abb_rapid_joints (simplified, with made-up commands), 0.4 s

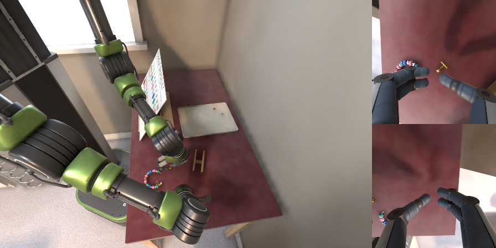R joints -1 29 47 35 -98 59, 573 -152 59, -3 1 -100, 50 -86 -3, 14, tips 0 -16 146, 12 15 146, -12 15 147. L joints -33 14 66 -24 -77 -111, 455 -5 32, -30 -8 -95, 78 55 -29, 17, tips 0 18 129, 12 -16 130, -12 -16 130. Torso joints 755. Base. Camera 625 -303 732, -20 61 -77, 94 35 2
T_ROB_R: MoveAbsJ [-0.7,28.5,46.7,35.0,-97.9,58.7], v10, fine, tool0;
T_ROB_R: g_MoveTo 13.7;
T_ROB_R: Set_thumb [0.0,-16.2,145.6];
T_ROB_R: Set_index [11.5,14.6,146.3];
T_ROB_R: Set_middle [-11.5,14.5,146.5];
T_ROB_L: MoveAbsJ [-32.7,13.7,66.5,-23.9,-76.6,-110.5], v10, fine, tool0;
T_ROB_L: g_MoveTo 16.8;
T_ROB_L: Set_thumb [0.0,17.8,129.5];
T_ROB_L: Set_index [11.5,-16.1,130.4];
T_ROB_L: Set_middle [-11.5,-16.1,130.3];
Set_torso [755.0];
Set_base [0.0,0.0,0.0];

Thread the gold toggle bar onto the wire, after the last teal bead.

T_ROB_R: g_MoveTo 36.0;
T_ROB_R: Set_thumb [0.0,-33.3,150.6];
T_ROB_R: Set_index [11.5,31.6,151.3];
T_ROB_R: Set_middle [-11.5,31.5,151.5];
T_ROB_L: MoveAbsJ [-32.7,13.7,66.8,-23.8,-77.0,-110.7], v10, fine, tool0;
T_ROB_L: g_MoveTo 17.1;
T_ROB_L: Set_thumb [0.0,17.6,129.5];
T_ROB_L: Set_index [11.5,-15.5,130.2];
T_ROB_L: Set_middle [-11.5,-15.9,130.3];
Set_base [0.0,0.1,0.0];
